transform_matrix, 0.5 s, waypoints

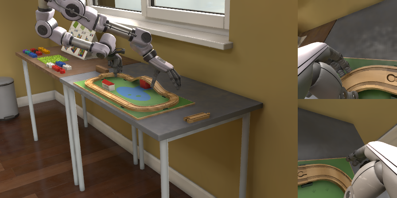R 618 74 824, 0 0 -100, 100 0 0, 96, tips 15 -12 123, 26 105 124, 5 106 125, -16 106 122, -40 102 103. L 289 444 769, -2 -1 -100, -1 -100 1, 35, tips 14 -22 124, 23 -72 125, 5 -72 125, -12 -42 56, -28 -40 51. Base. Camera 888 -1535 1332, -20 92 -33, 98 20 -4
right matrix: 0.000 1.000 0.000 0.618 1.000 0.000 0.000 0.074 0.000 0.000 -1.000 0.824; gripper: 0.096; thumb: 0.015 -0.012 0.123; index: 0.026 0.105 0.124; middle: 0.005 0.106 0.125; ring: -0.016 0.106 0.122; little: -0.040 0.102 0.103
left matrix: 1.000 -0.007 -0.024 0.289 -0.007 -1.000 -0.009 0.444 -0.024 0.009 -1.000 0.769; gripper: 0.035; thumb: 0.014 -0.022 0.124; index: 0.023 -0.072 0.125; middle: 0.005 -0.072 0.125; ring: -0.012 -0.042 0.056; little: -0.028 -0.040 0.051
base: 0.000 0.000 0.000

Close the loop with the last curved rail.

left matrix: 1.000 0.002 0.026 0.290 0.002 -1.000 -0.003 0.444 0.026 0.003 -1.000 0.769; gripper: 0.020; thumb: 0.016 -0.037 0.121; index: 0.022 -0.064 0.123; middle: 0.005 -0.065 0.123; little: -0.027 -0.039 0.051
